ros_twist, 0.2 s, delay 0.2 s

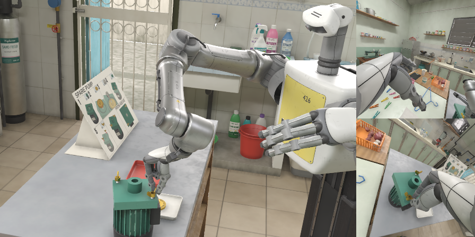R 577 53 181, 0 0 -100, 56 -83 0, 0, tips 17 42 134, 18 57 135, 7 47 78, -10 44 70. L 434 415 489, 53 -58 -62, -84 -43 -32, 104, tips 9 10 133, 25 -112 135, 7 -113 135, -11 -113 131. Base. Camera 855 1054 818, -29 -88 -38, -96 29 6

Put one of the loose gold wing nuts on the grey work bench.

right_twist: {linear: {x: 0.006, y: -0.010, z: -0.001}, angular: {x: -0.02, y: -0.04, z: 0.68}}
right_gripper: {position: 0.000}
right_thumb: {thumb_x: -0.001, thumb_y: -0.033, thumb_z: 0.012}
right_index: {index_x: -0.002, index_y: 0.030, index_z: 0.012}
right_middle: {middle_x: 0.000, middle_y: 0.000, middle_z: -0.006}
right_ring: {ring_x: 0.000, ring_y: 0.000, ring_z: -0.009}
left_twist: {linear: {x: 0.000, y: 0.000, z: 0.000}, angular: {x: 0.00, y: 0.00, z: 0.00}}
left_gripper: {position: 0.104}
left_thumb: {thumb_x: 0.000, thumb_y: 0.000, thumb_z: 0.000}
left_index: {index_x: 0.000, index_y: 0.000, index_z: 0.000}
left_middle: {middle_x: 0.000, middle_y: 0.000, middle_z: 0.000}
left_ring: {ring_x: 0.000, ring_y: 0.000, ring_z: 0.000}
cmd_vel: {linear: {x: 0.000, y: 0.000}, angular: {z: 0.00}}
